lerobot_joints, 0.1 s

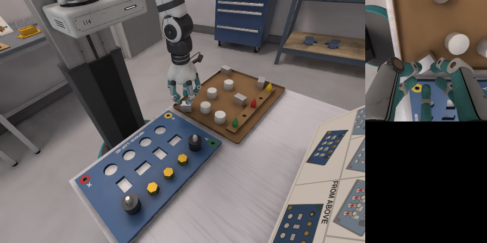R joints -10 43 121 -1 16 65, 476 70 74, 0 -1 -100, 58 -81 1, 34, tips 0 -25 146, 24 -8 146, 15 20 146, -14 20 147, -24 -8 146. Torso joints 807. Camera 874 -326 513, -51 48 -71, 74 67 -8
{"j1.pos": -9.5, "j2.pos": 43.3, "j3.pos": 120.6, "j4.pos": -1.0, "j5.pos": 16.0, "j6.pos": 64.8, "grip.pos": 22, "thumb_x.pos": 0.0, "thumb_y.pos": -25.4, "thumb_z.pos": 146.4, "index_x.pos": 24.3, "index_y.pos": -7.6, "index_z.pos": 146.1, "middle_x.pos": 14.6, "middle_y.pos": 20.2, "middle_z.pos": 146.1, "ring_x.pos": -14.4, "ring_y.pos": 20.0, "ring_z.pos": 146.7, "little_x.pos": -23.8, "little_y.pos": -8.3, "little_z.pos": 146.1, "t1.pos": 807.1}

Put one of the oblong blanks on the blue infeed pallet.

{"j1.pos": -10.7, "j2.pos": 45.0, "j3.pos": 120.2, "j4.pos": -0.6, "j5.pos": 14.6, "j6.pos": 66.7, "grip.pos": 22, "thumb_x.pos": 0.0, "thumb_y.pos": -25.4, "thumb_z.pos": 146.3, "index_x.pos": 24.4, "index_y.pos": -7.5, "index_z.pos": 146.1, "middle_x.pos": 14.6, "middle_y.pos": 19.7, "middle_z.pos": 146.7, "ring_x.pos": -14.3, "ring_y.pos": 19.8, "ring_z.pos": 146.4, "little_x.pos": -23.6, "little_y.pos": -8.2, "little_z.pos": 145.9, "t1.pos": 807.1}
